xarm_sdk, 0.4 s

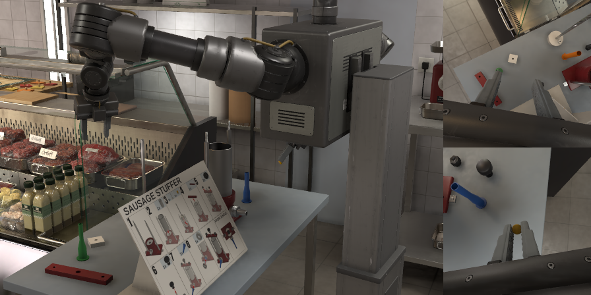R 404 -482 137, 50 22 -84, 40 -92 0, 14. L 604 264 377, 34 -24 -91, -55 -84 1, 50. Base. Camera -587 1459 842, 52 -80 -29, -84 -54 0
right.set_servo_cartesian([403.7, -482.0, 136.5, -179.9, -33.0, 23.7])
right.set_gripper_position(109)
left.set_servo_cartesian([604.4, 263.8, 376.5, 179.1, -24.4, -32.9])
left.set_gripper_position(384)
base.move(0.0, 0.0, 0.0)

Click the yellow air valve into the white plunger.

right.set_servo_cartesian([403.6, -481.9, 136.7, -179.9, -33.0, 23.7])
right.set_gripper_position(3)
left.set_servo_cartesian([638.1, 153.5, 351.2, 178.8, -27.0, -46.2])
